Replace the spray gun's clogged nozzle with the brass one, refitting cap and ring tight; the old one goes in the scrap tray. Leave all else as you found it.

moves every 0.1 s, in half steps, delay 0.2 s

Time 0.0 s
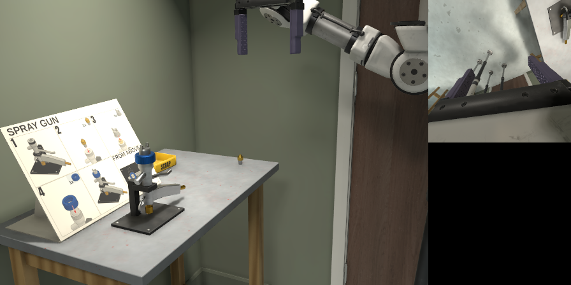C515 R525513456500600495429503570110e544488540

hold
B505498500
B518494500
B533489500
B542486500
B541486500
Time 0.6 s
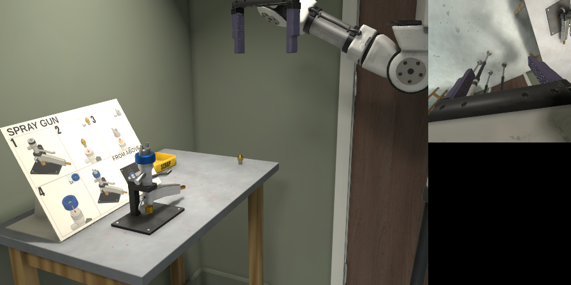C515 R520512459499600496429503570110e539488544

B530490500
hold
hold
hold
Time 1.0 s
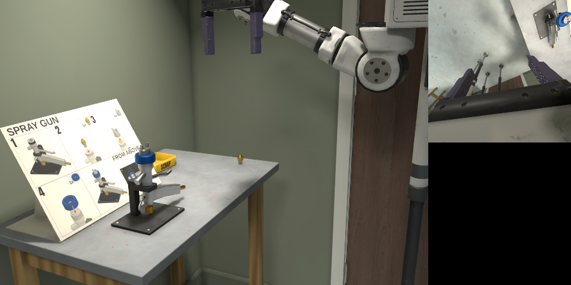C515 R508513469500600495429503570110e528488552

hold
hold
hold
hold
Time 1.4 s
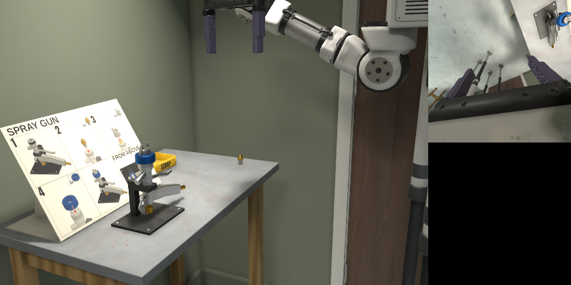C515 R509513468500600495429503570110e528488551

hold
hold
hold
R498502501
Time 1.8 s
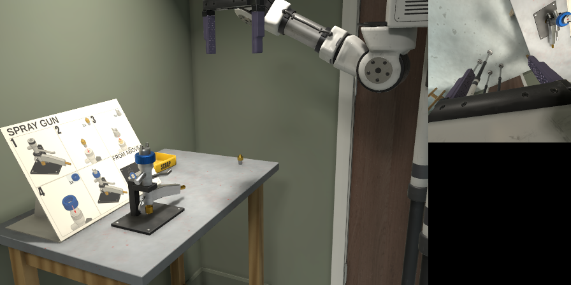C515 R509513468500600495429503570110e528488551

R492508507500508500500
R480518516500518500500
R462532529501538497500
R447546541501558497462
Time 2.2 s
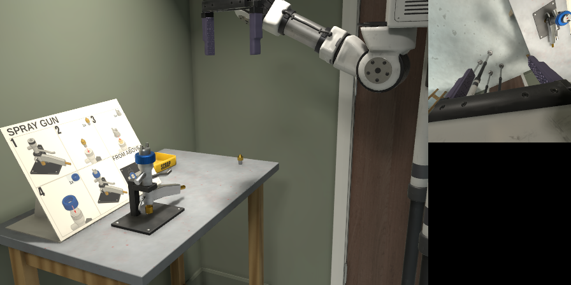C515 R508514469499600495433503574110e529489553

R437554549501578497500
R434558552501590497500
R435554550500596496500
R438552546501596497500e511502519
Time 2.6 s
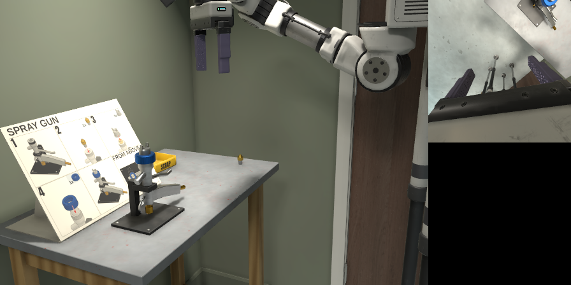C515 R496525478500600496478504598104e532490559

R442550545503598497500e505508513
R444550544503598497500e494528513
R443548542501598497500e493526511
R443548542502598499500e498512507
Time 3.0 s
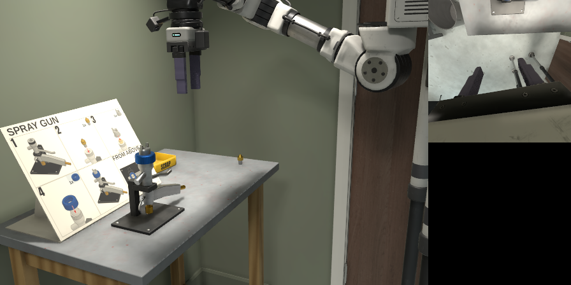C515 R483536488500600498546502589072e533492563

R444548544502598499500e501502504
R442550545502598499500e498504501
R439554548502598499500e492510496
R435558550502594499500
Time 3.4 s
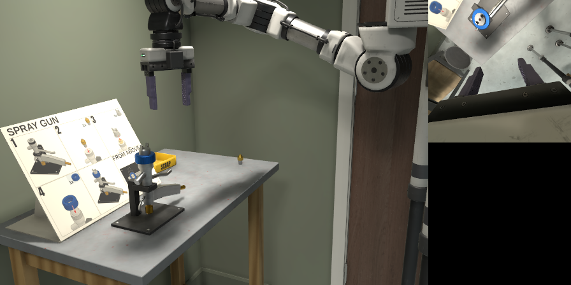C515 R472546497500600498593500538072e533494564

R435558550502584499500
R440554546502572499500
R455542534503550501500
R472528521501528502500
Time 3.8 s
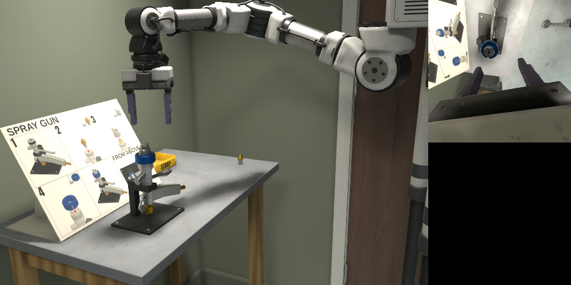C515 R459557507501600500597499478072e530498562

R486514509501512502500
R497504503
hold
hold
